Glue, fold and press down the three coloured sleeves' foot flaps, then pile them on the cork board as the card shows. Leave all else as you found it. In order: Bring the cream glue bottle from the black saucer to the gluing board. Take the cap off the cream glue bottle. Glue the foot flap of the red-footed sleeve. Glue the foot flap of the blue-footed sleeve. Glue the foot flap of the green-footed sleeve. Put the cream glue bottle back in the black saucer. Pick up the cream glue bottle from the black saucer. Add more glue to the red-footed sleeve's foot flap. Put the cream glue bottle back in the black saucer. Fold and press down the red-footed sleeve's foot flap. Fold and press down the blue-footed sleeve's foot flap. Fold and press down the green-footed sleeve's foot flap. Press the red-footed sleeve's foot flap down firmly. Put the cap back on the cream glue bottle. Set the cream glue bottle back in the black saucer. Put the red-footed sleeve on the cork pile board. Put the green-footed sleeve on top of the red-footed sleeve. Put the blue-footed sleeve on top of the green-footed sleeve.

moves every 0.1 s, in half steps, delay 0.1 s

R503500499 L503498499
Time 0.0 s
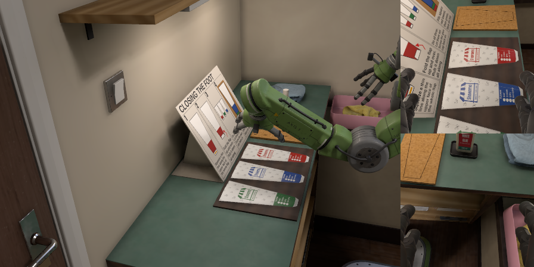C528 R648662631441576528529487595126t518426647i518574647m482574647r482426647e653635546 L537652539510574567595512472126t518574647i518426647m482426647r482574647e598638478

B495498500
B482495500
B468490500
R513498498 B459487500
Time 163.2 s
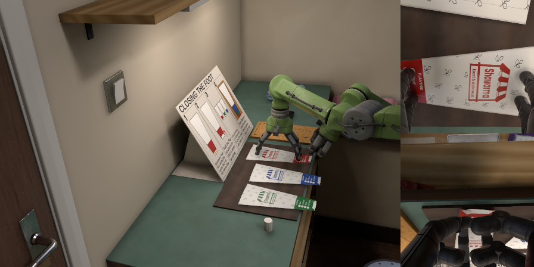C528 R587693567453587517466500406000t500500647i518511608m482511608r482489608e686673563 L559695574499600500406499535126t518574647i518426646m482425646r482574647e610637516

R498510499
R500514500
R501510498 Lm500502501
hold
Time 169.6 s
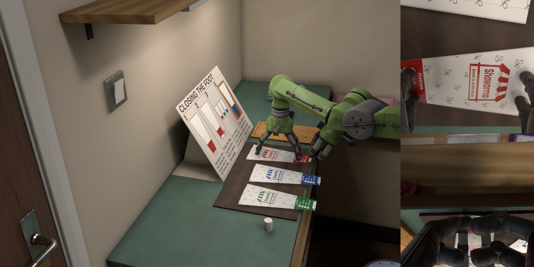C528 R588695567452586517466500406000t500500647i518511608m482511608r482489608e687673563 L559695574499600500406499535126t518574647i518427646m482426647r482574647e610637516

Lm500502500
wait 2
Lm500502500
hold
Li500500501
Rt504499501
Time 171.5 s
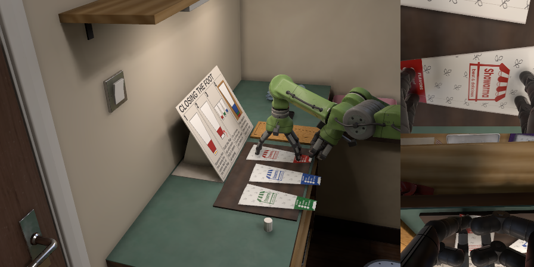C528 R588695567452586517466500406000t500500647i518511608m482511608r482489608e687673563 L559695574499600500406499535126t518574647i518426647m482427647r482574647e610637516

hold
Lm500500501
Lm500499500
hold
Li500500501m500500499
hold
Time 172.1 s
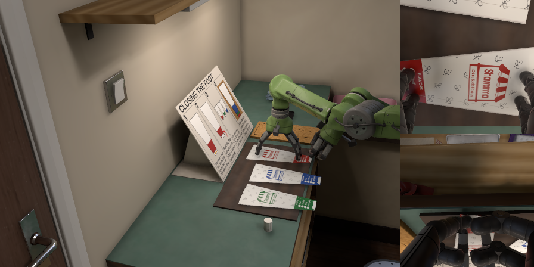C528 R588695567452586517466500406000t500500647i518511608m482511608r482489608e687673563 L559695574499600501406499535126t518574647i518426646m482426647r482574647e610637516

Rt503499501
hold
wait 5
Rt503500501 Lm500500501
R501508498
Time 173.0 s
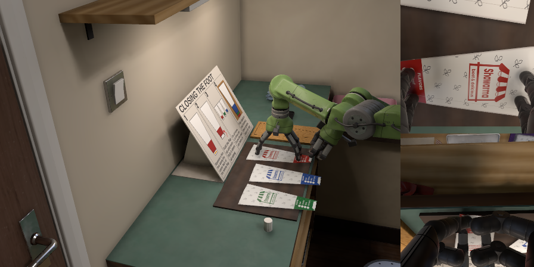C528 R588695567452586517466500406000t500500647i518511608m482511608r482489608e687673563 L559695574499600500406499535126t518574647i518426647m482426647r482574647e610637516

R501498498
R499488497 Li500501500
R496484495t501500501
R494486494
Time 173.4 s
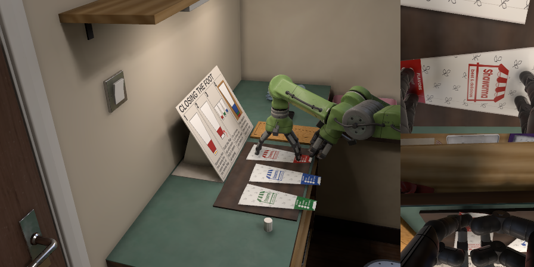C528 R587693566453587517466500406000t503500648i518511608m482511608r482489608e685673563 L559695574499600500406499535126t518574647i518425646m482426647r482574647e610637516

R493490492t498500499
R493492492t498500499 Lm500500499
R496494495t498500499
hold
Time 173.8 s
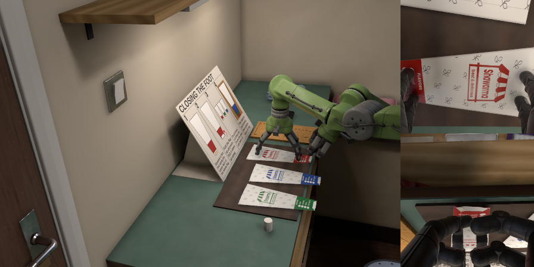C528 R586691565453587517466500406000t501500647i518511608m482511608r482489608e683672562 L559695574499600500406499535126t518574647i518425646m482426646r482574647e610637516

Li500502501
hold
R505498496
R525494484 Lm500501501
R547490473
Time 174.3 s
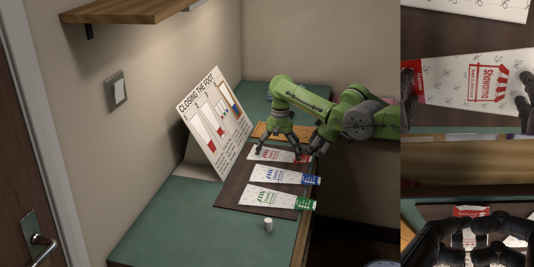C528 R587691565453587517466500406000t500500647i518511608m482511608r482489608e685672563 L559695574499600500406499535126t518574647i518425646m482426646r482574647e610637516

R558488473
R556486476
R535492485
Li500502501
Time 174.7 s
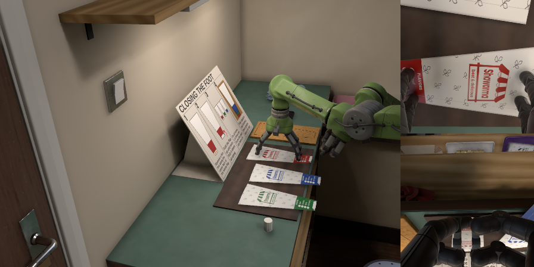C528 R598688559453586517466500406000t500500647i518511608m482511608r482489608e693672565 L559695574499600500406499535126t518574647i518426647m482426647r482574647e610637516

L510508494i500502501
L520508488
R501498498 L528508486
L534508484
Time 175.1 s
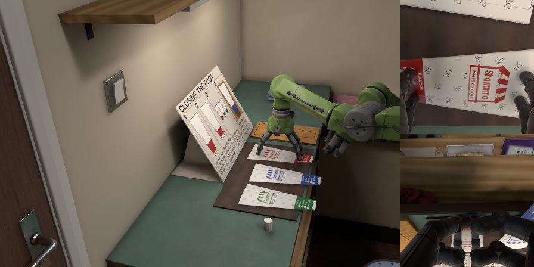C528 R598689559453587517466500406000t500500647i518511608m482511608r482489608e693672565 L561695573499600500406499535126t518574647i518427647m482427647r482574647e613639514

L534508484501498503500
L531508485m500499500
L525510488i500499500
L518510492
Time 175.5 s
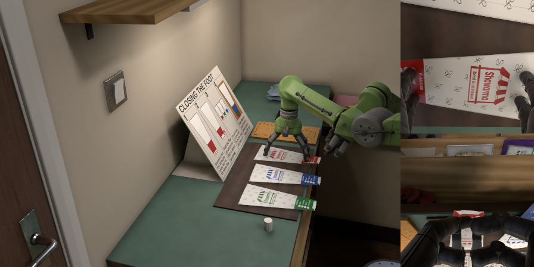C528 R599688559453587517466500406000t500500647i518511608m482511608r482489608e693672565 L568695571499600501406499534126t518574647i518428647m482426647r482574647e617642511

hold
L507504495
L505486496500500500500i500499500
L502460496498500499500i500499499
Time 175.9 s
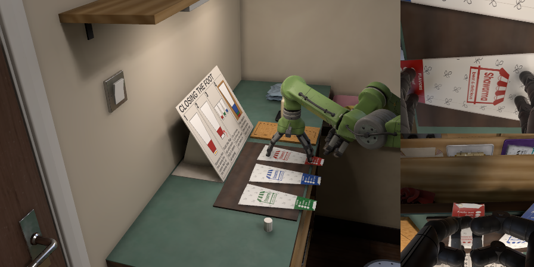C528 R598688559453587517466500406000t500500647i518511608m482511608r482489608e693672565 L569694570499600500406499534126t518574647i518427647m482426647r482574647e617642511

L495426502
L491414504500500500500
L493444501
L498480499
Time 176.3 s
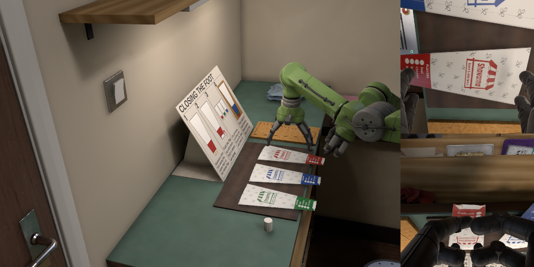C528 R598688559453587517466500406000t500500647i518511608m482511608r482489608e693672565 L567680571499600500406499534126t518574647i518426646m482426647r482574647e615634513

hold
hold
Ri500500501
Rt502489504i500503511m500503511r500496511
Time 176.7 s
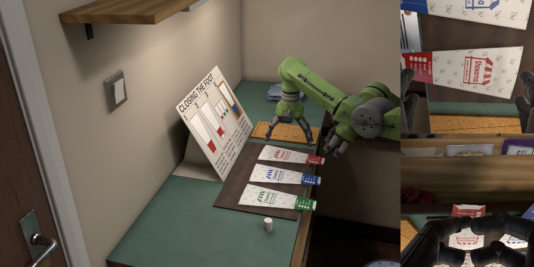C528 R598688559453587517466500406000t500500647i518511608m482511608r482489608e693672565 L567679571500600500406500534126t518574647i518426646m482426647r482574647e615634513

Rt507467508i500520531m500520531r500480531
Rt512445504i500546537m500546537r500454537
Rt514443497i500556525m500555525r500445525
Rt510460493i500540509m500539509r500460509
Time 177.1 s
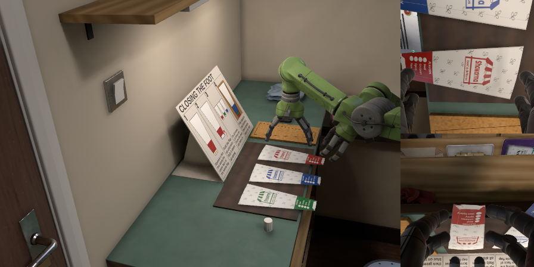C528 R598688559453587517466500406105t514440651i518561648m482560648r482440648e693672565 L567679571500600500406500534126t518574647i518426646m482426647r482574647e615634513

Rt506479494i500522499m500522499r500478499
Rt503492497
hold
R501496498t501503500i500498500m500498500r500502500 L501496498t500497500i500504500m500503500r500497500
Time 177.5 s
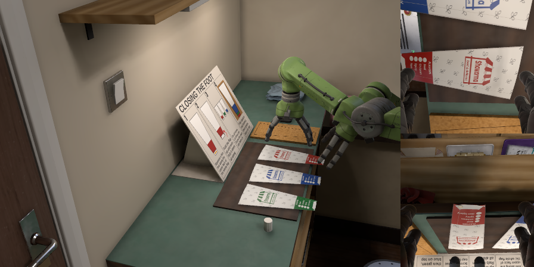C528 R598688559453587517466500406126t518427647i518574647m482573647r482427647e693672565 L567679571500600500406500534126t518574647i518426646m482426647r482574647e615634513

R506478497t500509500i500492500m500491500r500508500 L499486493t500492500i500509501m500509500r500492500
R510458499501498498500t500512500i500489500m500488500r500511500 L494476481t500488500i500513501m500511500r500488500
R504454518508490486500t500510499i500490499m500490499r500510499 L486484451t500490500i500512500m500510499r500489500
R493462542515482469500t500507499i500490499m500490499r500510499 L477500421t500492499i500511499m500510499r500489499
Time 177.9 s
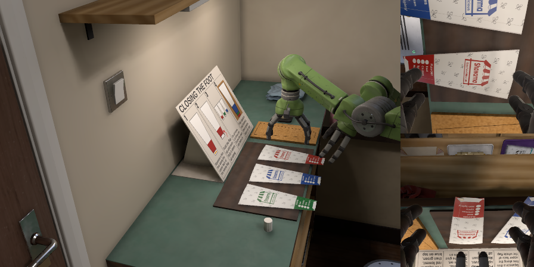C528 R600681561456588518469504405107t518439647i518562647m482561647r482438647e688670564 L565676566499600500406500534107t518562647i518439647m482438647r482562647e615633510

R479478564521474457500t500505500i500489500m500489500r500511500 L469508406t500495500i500510500m500511500r500489500
R467492578523466449500t500505500i500488500m500488500r500512500 L468510405t500495500i500511500m500512500r500489500
R466498584525464445500t500506500i500488500m500488500r500512500 L469510406t500494500i500512500m500512500r500488500
R469498586528464445500t500507500i500488500m500488500r500512500 L471508407t500492500i500511500m500511500r500488500
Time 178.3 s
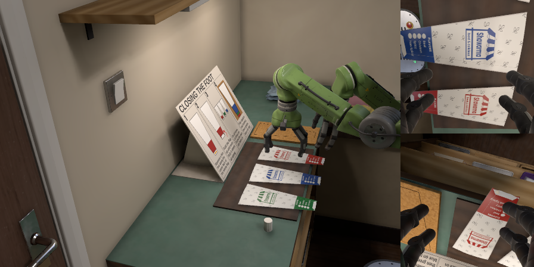C528 R594679577485596526498526403086t518446647i518549647m482548647r482452647e670658562 L559678545500600500406499534086t518555647i518452647m482451647r482548647e616636498

R471500587528464445500t500508500i500488500m500488500r500512500 L473508408t500492500i500512500m500512500r500488500
R471500587527464446500t500508500i500488500m500489500r500512500 L471508407t500492500i500512500m500512500r500488500
R471500587527464446500t500509500i500495500m500495500r500505500 L471510407t500491500i500511500m500512500r500489500
R469500586527464446500t500509500i500495500m500496500r500505500 L471510407t500491500i500505500m500505500r500495500
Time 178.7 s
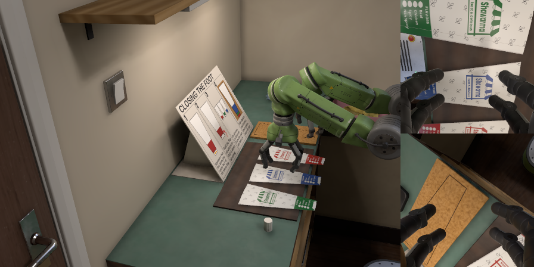C528 R587679599519587546542536416062t518458647i518536647m482535647r482464647e653644565 L551680522500600500406500534059t518543647i518467647m482467647r482533647e617638488

R469502586527464446500t500510500 L471508407t500490500i500504500m500504500r500496500
R472502585527462446500t500501499i500495499m500495499r500505499 L471508407t500496500
R472502585529462447500t500505499i500489498m500489498r500510498 L472508409t500497500i500508499m500509499r500492499
R472504585529462447500t500501500i500499500m500499500r500501500 L472508409t500498500i500501500m500501500r500499500
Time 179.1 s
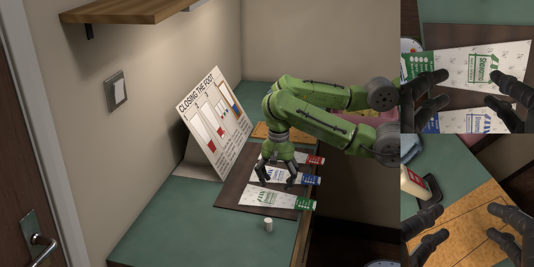C528 R582679616534567566572527436051t518463646i518530646m482530646r482470646e638639567 L545682504500600501406500534050t518536647i518470647m482470647r482530647e617639481

R472506585527460446500t500506500i500496500m500497500r500504500e454486514 L473508408t500495500e492502486
R473504583526462448500t500502500i500505501m500505501r500495501e462492516 L474508410t500498500i500499500m500499500r500501500e487494474
R477504567520468459500e474504513 L479506427t500496500i500498500m500499500r500502500e486492479
R485504549515476472500 L487504449t500498500i500499500e488496484
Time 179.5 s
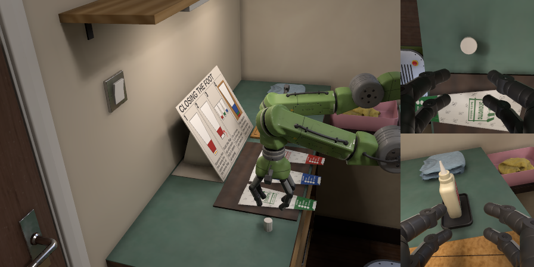C528 R575680635535538586592502461048t518467646i518532646m482532646r482468646e629637571 L539685484500600500406500534045t518532647i518470647m482470647r482530647e614638475

R493500526509486487500 L493498476499502502500
L501498494
R502500501500498500500
hold
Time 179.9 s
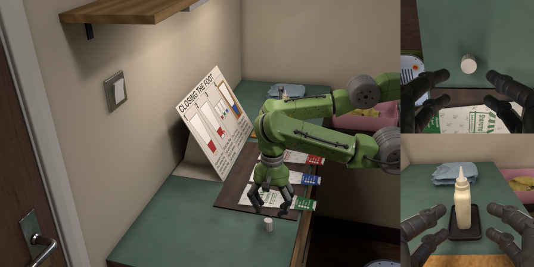C528 R575680638533535588594500465049t518467646i518533646m482532646r482467647e628638571 L538684482500600500406499535045t518531647i518470647m482470647r482530647e614638474

hold
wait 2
L502498501
R504498500 L502496501
hold
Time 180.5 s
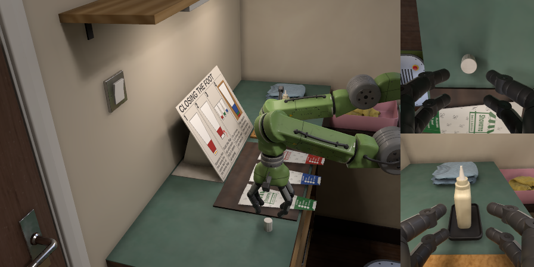C528 R575680638533535588594500465049t518467646i518533646m482532646r482467646e629639571 L538684483499600500406500535045t518531647i518470647m482470647r482530647e614638474

R504498502 L504498502
hold
hold
R504518525 L497516496
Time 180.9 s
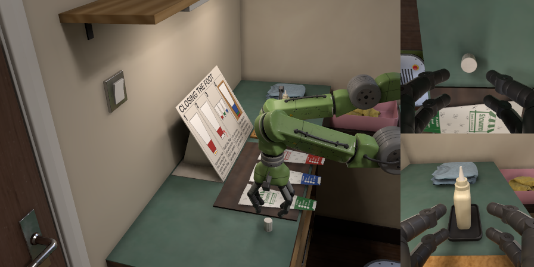C528 R575680638533535588594500465049t518467646i518533646m482532646r482467647e629639571 L538684483499600500406500535045t518531647i518470647m482470647r482530647e614638474

R507534549502498501500 L495532493499498497500
R510530553 L497532496
R514518546 L501526498
R518510542 L503524499
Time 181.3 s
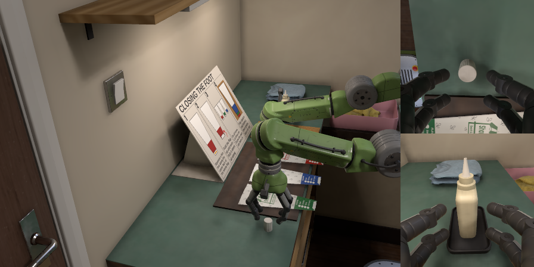C528 R576686649532534588594500466049t518467646i518533646m482532646r482467647e628641576 L537691482501600500406501534045t518531647i518470647m482470647r482530647e613641474

R518508537t500502500i500497500m500498500r500503500 L503522499t500497500i500503500m500503500r500497500
R513504523t500504500i500495500m500495500r500505500 L503512499t500495500i500505500m500505500r500495500
R505502507 Lt500494500i500505500m500505500
R502500501t500504500i500495500m500495500r500505500 Lt500494500i500505500m500505500r500495500
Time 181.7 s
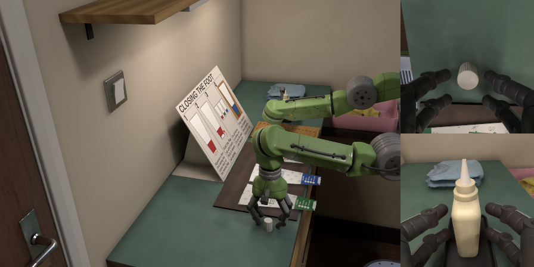C528 R579687654532534588594500466042t518470646i518529646m482529646r482471647e630642578 L537694482501600500406501534036t518526647i518474647m482474647r482527646e613642474

Rt500504500i500495500m500495500r500505500 Lt500494500i500505500m500505500r500495500
Rt500504500i500495500m500495500r500505500 Lt500494500i500505500m500505500r500495500
Rt500504500i500495500m500495500r500505500 Lt500494500i500505500m500505500r500495500
Rt500504500i500495500m500495500r500505500 Lt500494500i500505500m500505500r500495500
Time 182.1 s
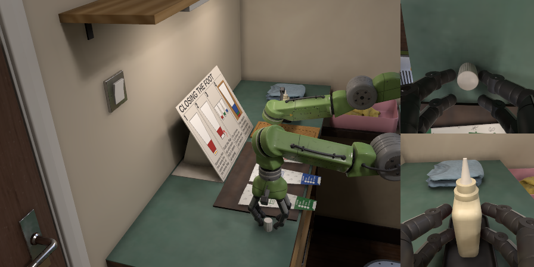C528 R579687654532534588594500466032t518475646i518523646m482523646r482477647e630642578 L537695482501600500406501534023t518519647i518480647m482480647r482521646e613642474

Rt500504500i500495500m500496500r500505500 Lt500494500i500505500m500505500r500495500
Rt500504500i500495500m500495500r500505500 Lt500500499i500500499m500505500r500495500
Rt500504501i500501500m500501500r500500499 Li500500499m500505500r500495500
Rt501500500i500498499m500498499r500502499 Lm500505500r500495500
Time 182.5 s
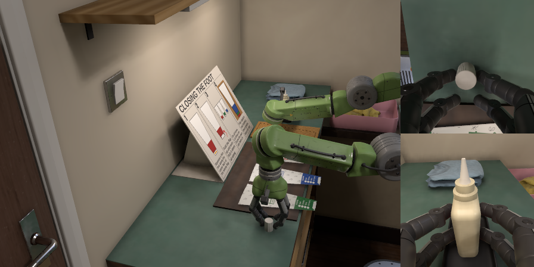C528 R579687654532534588594500466026t518479647i518521647m482522647r482479647e630642578 L537694482501600500406501534022t518518646i518479647m482486647r482515647e613642474

Rt500508497i500485495m500486495r500514495 Lm500505500r500495500
Rt500516493i500473488m500473489r500526489 Lm500505500r500495500
Rt500521490i500467483m500467484r500533484 Lt500501500m500505500r500495500
Ri500469485m500469485 Lm500505500r500495500
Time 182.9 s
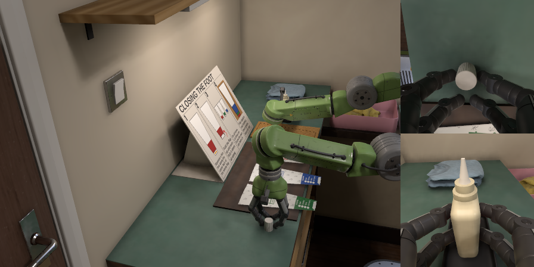C528 R579687654532534588594500466022t519480646i518518646m482519646r482481646e630642578 L537694482501600500406501534023t518518646i518480646m482491647r482510647e613642474

Ri500469485 Lm500505500r500495500
Lt500496499i500506498m500506497r500494497
Lt500487495i500519493m500517490r500483490
Lt501500500i500500501m500502499r500498499
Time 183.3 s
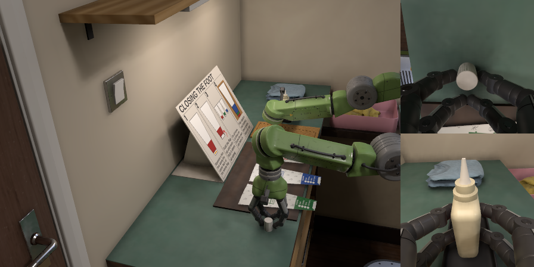C528 R579687654532534588594500466021t519481645i518518646m482519646r482481646e630642578 L537694482501600500406501534018t518517646i518482646m482495646r482506646e613642474

Lt500493497i500511496m500513494r500487494
Lt500484493i500523490m500524486r500476487
R501496498 L502496501t500479490i500531484m500532480r500469480
R500482496 L502482501i500529486
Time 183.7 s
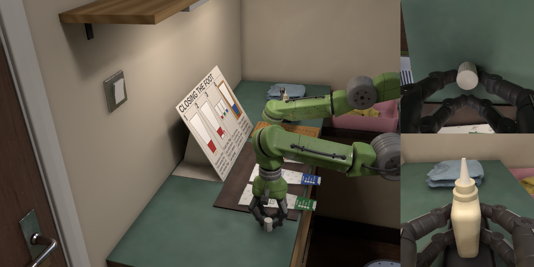C528 R579687654532534588594500466021t519481645i518518646m482519646r482481646e630642578 L537694482501600500406501534017t519516645i518483645m482495646r482505646e613642474

R500468491 L503466499t500480491m500530481r500470481
R501456478500496500500 L503448499i500528486
R499452461500490500500 L502432501500498500500
R497470430500478500500 L505428512500486500500
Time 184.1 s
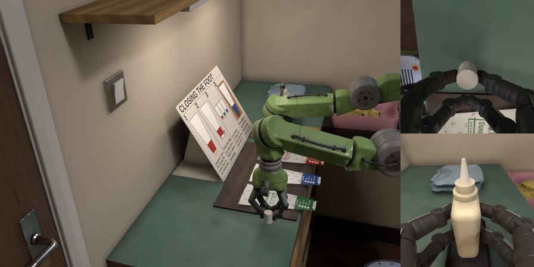C528 R578679649528535589595500470021t519481645i518518646m482519646r482481646e634642575 L537684482500600500406500533016t519516645i518483645m482496646r482505646e612637474

R497490405503468499500 L510438528500470500500
R498502392503462499500 L513448551500446500500
R497506389500460500500e579520456 L516456570500424500500
R498506392500460500500 L519460579500414500500
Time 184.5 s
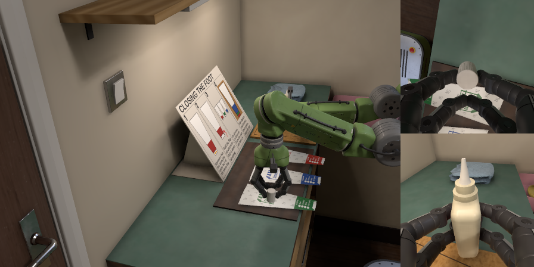C528 R576678626502535594600500497021t519481645i518518646m482519646r482481646e652648564 L540672492500600500400500494016t519516645i518483645m482496646r482505646e612632478

R497506393500460500500 L521462578500414500500
R498508392501460498500 L522462576503414499500
R496508391502460501500 L521460573502412501500
R496508391502460501500 L523462570500412500500
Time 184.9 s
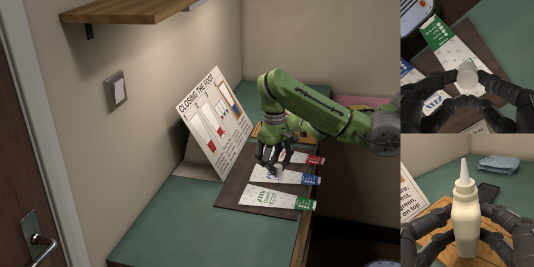C528 R574680602474534590596500528021t519481645i518518646m482519646r482481646e667651559 L544663509500600500425500434016t519516645i518484645m482496646r482505646e612629484

R498506392500460500500 L526462569501412498500
R496506391500458500500 L527460567503412499500
R496508395500460500500 L529462568502412501500
R497506414500468500500 L532470567502412501500
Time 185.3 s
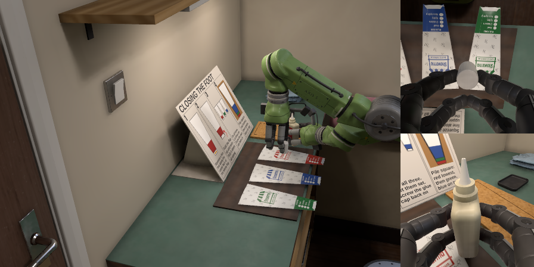C528 R572681576446534577582500558021t519481645i518518646m482519646r482481646e676652559 L550654527500600500491500400016t519516645i518484645m482496646r482505646e613621490

R499504440500476500500 L532478566502412501500
R499502468500486500500 L535490565500412500500
L539498567501412498500
L540502568503412499500
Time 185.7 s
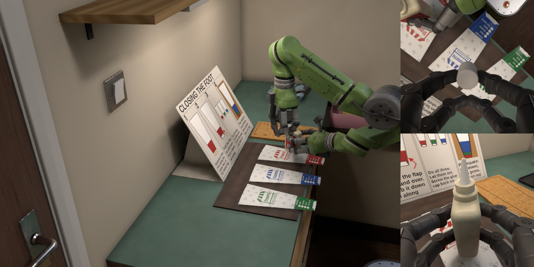C528 R572682570439534572576500564021t519481645i518518646m482519646r482481646e678653559 L557653540500600499548500412016t519516645i518484645m482496646r482505646e615618497

L540504568502412501500
L544504570502412501500
L544504570502416501500
L537502557502432501500
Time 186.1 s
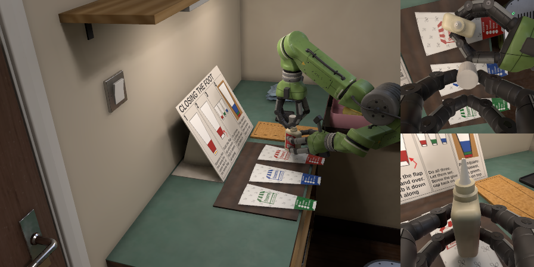C528 R572682570439534572576500564021t519481645i518518646m482519646r482481646e678653559 L567654557500600499594500466016t519516645i518484645m482496646r482505646e617619504

L526502539502450501500
L515500519502472501500
hold
L501498498
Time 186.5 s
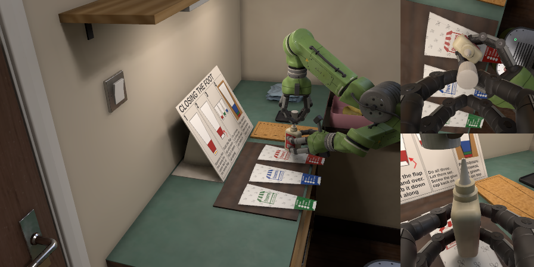C528 R572682570439534572576500564021t519481645i518518646m482519646r482481646e678653559 L569654561499600500599500483016t519516645i518484645m482496646r482505646e617620507

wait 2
L501498498
hold
Rt499520491i501469485m501469485r501531485 L500498496
hold
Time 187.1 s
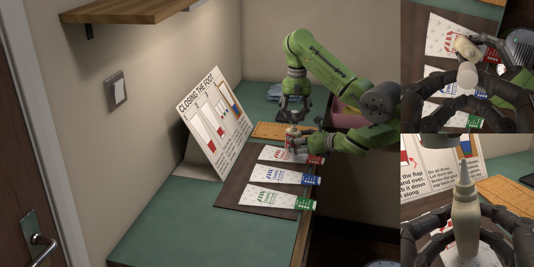C528 R572682570439534572576500564021t518481645i518518646m482519646r482481646e678653560 L569654561499600500599501483016t519516645i518484645m482496646r482505646e617620507

hold
L503498499i501528486
Li501528486
L503500504i501528486
L505500512i501528486
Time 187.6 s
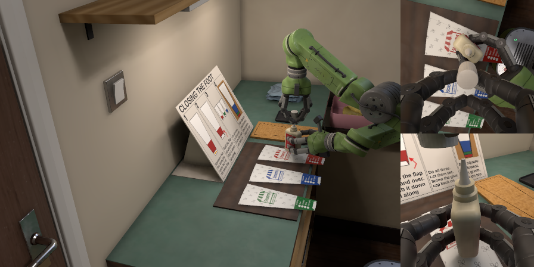C528 R572682570439534572576500564021t518481645i518518646m482519646r482481646e678653560 L569654561499600500599501483016t519516645i518484645m482496646r482505646e617620508

Re498502499 L507506517501500498500i501528486e499496511
L506516519i501528486e499502511
L506524515i501528486
L504530505i502528486
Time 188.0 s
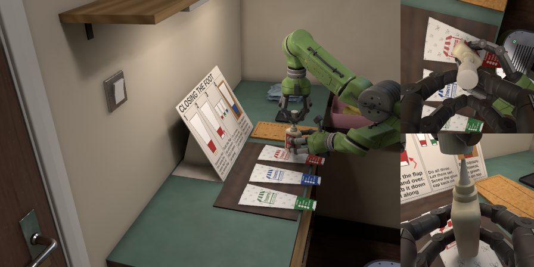C528 R572682570439534572576500564021t518481645i518518646m482519646r482481646e678653560 L570657565500600500599500483016t519516645i518484645m482496646r482505646e617621510

R501498498 L503528499i502528486
L501522498i502528486
L501514498i502528486
L501508498i502528486
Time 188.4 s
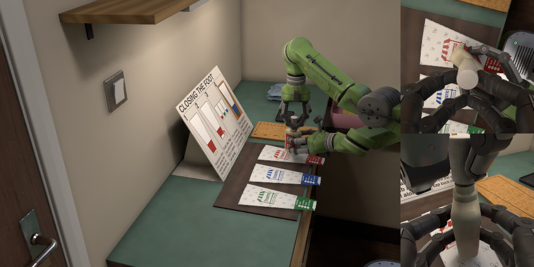C528 R572682570439534572576500564021t518481645i518518646m482519646r482481646e678653560 L570663565500600500599500483016t519516645i518484645m482496646r482505646e617625510

L498506499500522500500i502528486
L493502501500560500500i502528486
L488498505500586500500i502528486
L488498509500594500500i502528486
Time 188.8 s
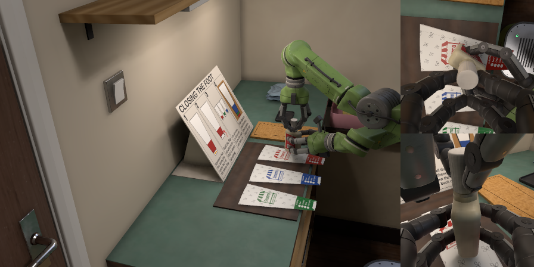C528 R572682570439534572576500564021t518481645i518518646m482519646r482481646e678653560 L569664566501600500589499454016t519516645i518483645m482496646r482505646e616624510

L492498511502594501500i502528486
L493498512502594501500i502528486
L496498511500596500500i502528486
L500498513500596500500i502528486
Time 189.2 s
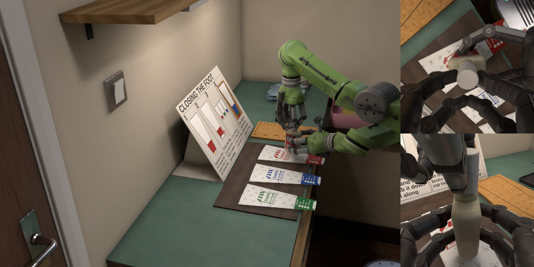C528 R572682570439534572576500564021t518481645i518519646m482519646r482481646e678653560 L566664568500600500536500407017t519516645i518483645m482496646r482505646e615620512

L503498515500594500500i502528486
L505498516500594500500i502528486
L507498513500594500500i502528486e499494511
L509498512500596500500i502528486e500504509
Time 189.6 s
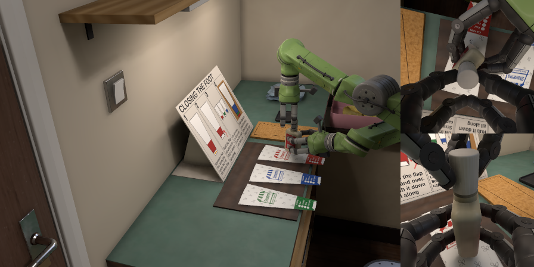C528 R572682570439534572576500564021t518481645i518518646m482519646r482481646e678654560 L566664572500600500457500410017t519516645i518483645m482496646r482505646e614616514

L512498511500594500500i502528486e502504508
L513496509500594500500i502528486e504500505
Re498498499 L517498507500596500500i502528486e507502504
L519498503500596500500i502528486e509498500
